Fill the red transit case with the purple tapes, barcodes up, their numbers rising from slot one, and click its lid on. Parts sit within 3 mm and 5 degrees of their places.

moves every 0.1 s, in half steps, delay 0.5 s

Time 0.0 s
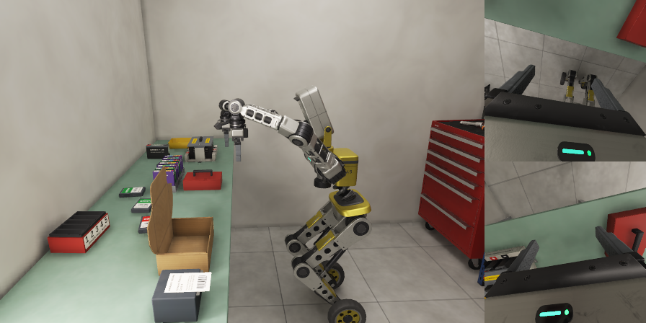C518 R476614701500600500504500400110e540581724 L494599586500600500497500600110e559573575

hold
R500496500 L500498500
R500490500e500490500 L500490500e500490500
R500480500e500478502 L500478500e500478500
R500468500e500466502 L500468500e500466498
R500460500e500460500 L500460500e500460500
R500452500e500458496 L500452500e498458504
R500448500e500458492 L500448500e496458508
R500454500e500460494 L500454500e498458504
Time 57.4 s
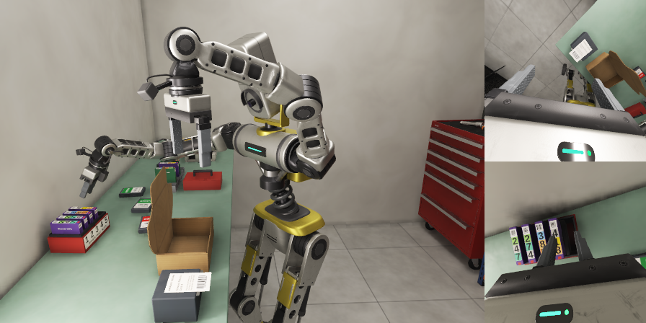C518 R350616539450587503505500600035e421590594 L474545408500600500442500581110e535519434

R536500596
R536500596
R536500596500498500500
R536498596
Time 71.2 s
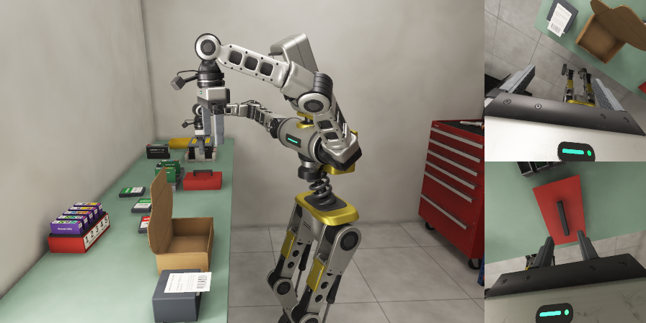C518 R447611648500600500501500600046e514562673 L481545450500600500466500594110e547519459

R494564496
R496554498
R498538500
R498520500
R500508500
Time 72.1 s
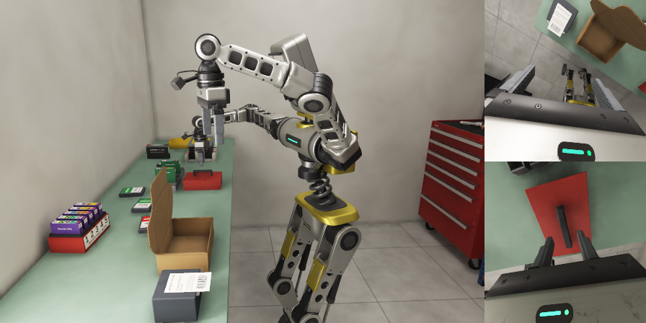C518 R445627648500600500501500600046e513567673 L482545450500600500466500594110e547519459

R502554500
R500552500
R498538500
R498522498
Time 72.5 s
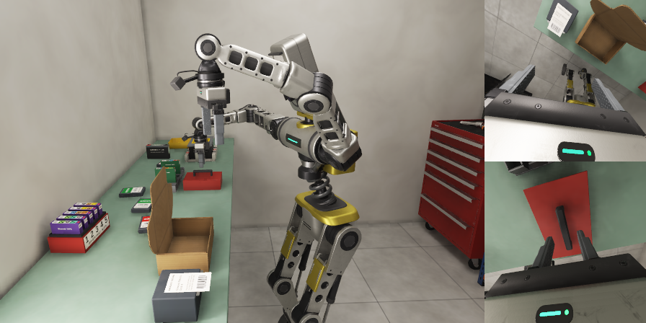C518 R445628648500600500501500600046e513567673 L482545450500600500466500594110e547519459

R500510498
R500502500
hold
R500500500500498500462
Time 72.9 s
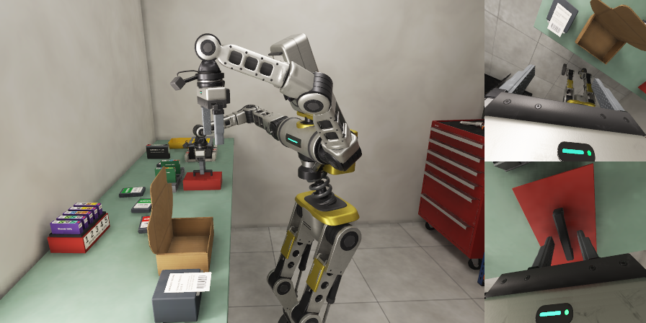C518 R446640648500600500501500600046e511565671 L482545450500600500466500594110e547519459

hold
hold
hold
hold
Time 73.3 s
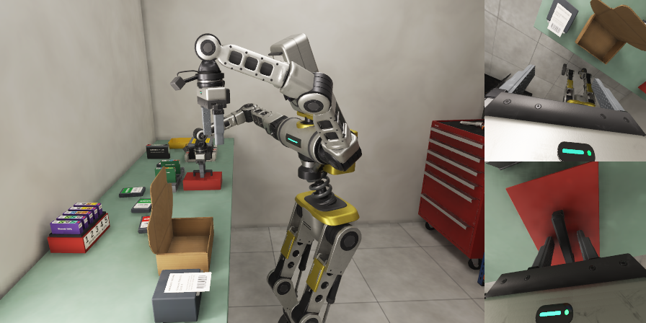C518 R446641648500600500501500600046e510565671 L482545450500600500466500594110e547519459

hold
R500494500
R500484502
R504464508500496500500e527570515
R511444516500488500500e535614514
R519430527500480500500e530600505
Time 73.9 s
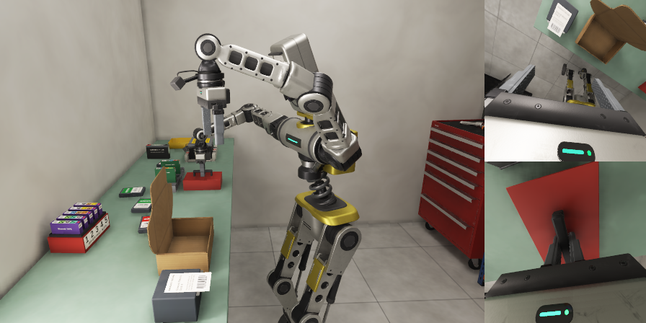C518 R446642648500600500500500600016e510565671 L482545450500600500466500594110e547519459

R528422545500474500500e526562501
R528416551500470500500
R521418557502468500500e510492506
R507424562502468498500
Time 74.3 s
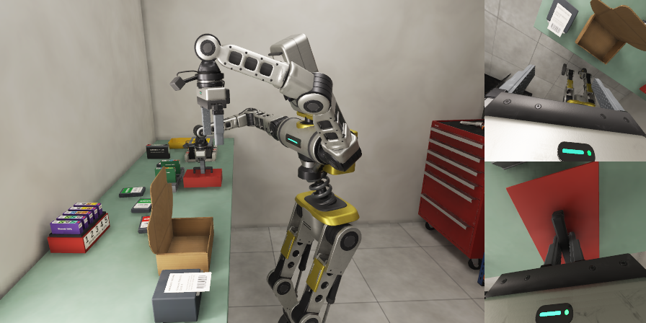C518 R446634649500600500496500600016e515578673 L482545450500600500466500594110e547519459

R495428566500468498500
R481434571500468500500
R471442575502468502500
R462456578502468502500
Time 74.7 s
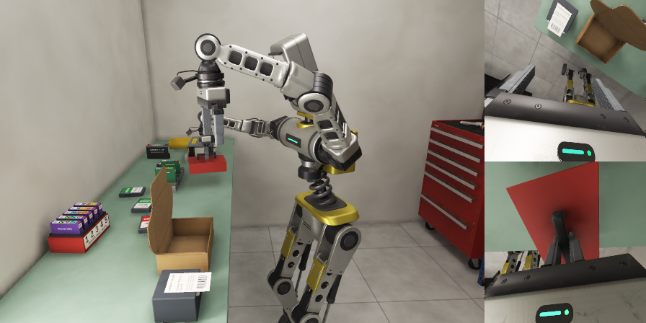C518 R452617660499600500474500597016e519586674 L482545450500600500466500594110e547519459

R458472578500468500500
R461490568502474500500
R468502550502482502500
R481504527502490502500
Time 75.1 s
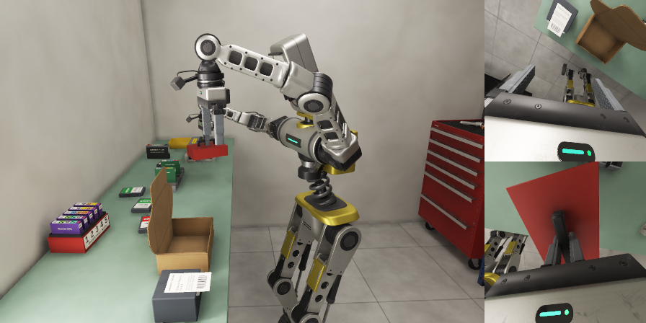C518 R448604675500600499452501588016e515575674 L482545450500600500466500594110e547519459

hold
hold
hold
hold
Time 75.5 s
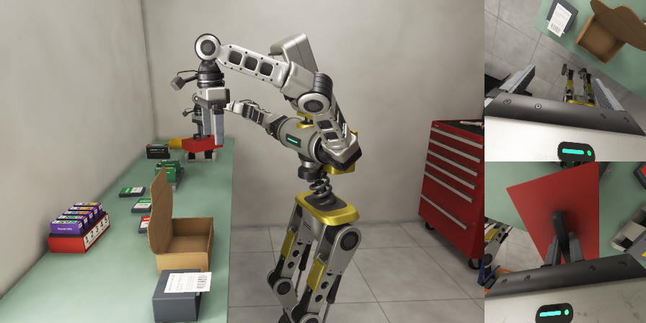C518 R441601689501600499436501577016e508560670 L482545450500600500466500594110e547519459

B503500506
B508500516
B513500528
R496498496 L500502496 B518501538
B522501548
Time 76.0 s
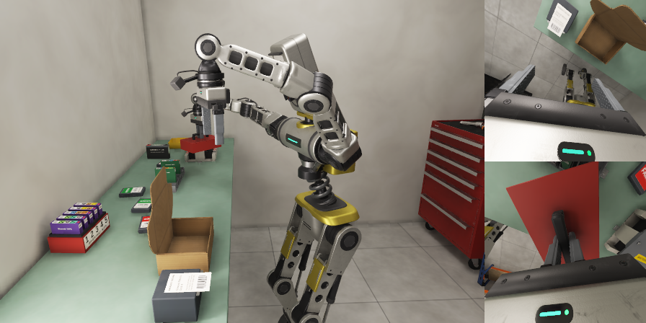C518 R440601691500600500435500576016e507559669 L482545450500600500466500594110e547519459

R498496496 B526501556
B529502563
R500498498500498500500 L500502498 B532502569
L502502496 B534502574
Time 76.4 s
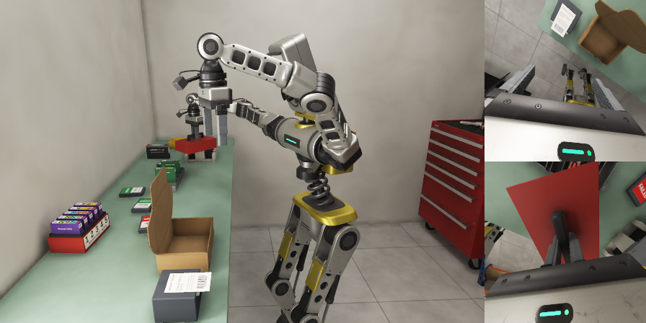C518 R428601681500600500430500572016e494559661 L484545444500600500461500592110e550519455

R500496498 B536502577
B536503578
R500498498 B535503577
B534503574
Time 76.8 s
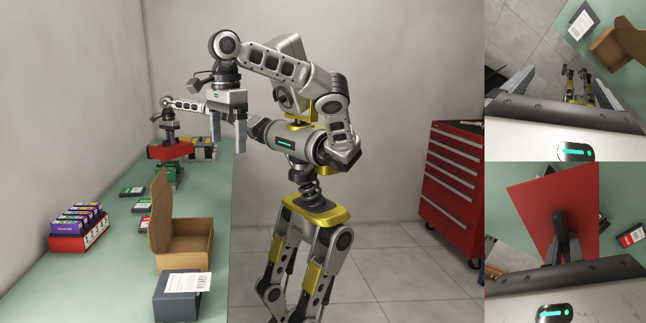C518 R397601647500600500419500558016e464559639 L495545425500600500445500583110e559519447

B532502570
B530502564
B527501557
R502496502 B523501549
